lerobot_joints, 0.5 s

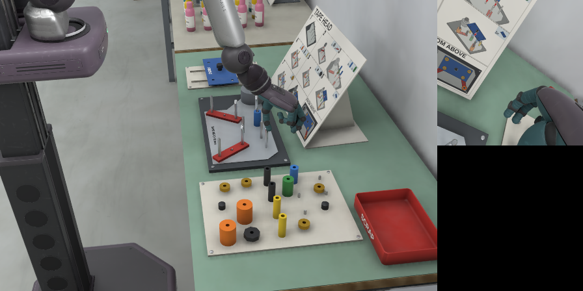R joints -4 65 -17 100 -25 -23 36, 588 -75 116, 0 -1 -100, 99 -13 0, 48, tips 15 15 125, 24 78 125, 6 78 126, -10 41 66, -21 39 60. Torso joints 907. Base. Camera 330 -1174 845, 7 82 -57, 99 -11 -3
{"j1.pos": -4.1, "j2.pos": 64.7, "j3.pos": -17.3, "j4.pos": 99.6, "j5.pos": -25.1, "j6.pos": -22.8, "j7.pos": 35.7, "grip.pos": 51, "thumb_x.pos": 15.2, "thumb_y.pos": 14.7, "thumb_z.pos": 124.5, "index_x.pos": 23.9, "index_y.pos": 78.3, "index_z.pos": 125.4, "middle_x.pos": 5.9, "middle_y.pos": 78.2, "middle_z.pos": 125.5, "ring_x.pos": -10.0, "ring_y.pos": 40.6, "ring_z.pos": 66.3, "little_x.pos": -21.1, "little_y.pos": 39.3, "little_z.pos": 59.6, "t1.pos": 907.2, "forward.pos": 0.0, "left.pos": 0.0, "turn_left.pos": 0.0}

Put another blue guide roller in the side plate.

{"j1.pos": 5.4, "j2.pos": 72.3, "j3.pos": -17.0, "j4.pos": 89.0, "j5.pos": -25.5, "j6.pos": -19.6, "j7.pos": 40.1, "grip.pos": 51, "thumb_x.pos": 15.4, "thumb_y.pos": 14.8, "thumb_z.pos": 124.6, "index_x.pos": 23.8, "index_y.pos": 78.6, "index_z.pos": 125.3, "middle_x.pos": 5.8, "middle_y.pos": 78.5, "middle_z.pos": 125.4, "ring_x.pos": -10.0, "ring_y.pos": 40.5, "ring_z.pos": 66.4, "little_x.pos": -20.8, "little_y.pos": 39.3, "little_z.pos": 59.7, "t1.pos": 907.5, "forward.pos": -0.2, "left.pos": 0.0, "turn_left.pos": 0.0}
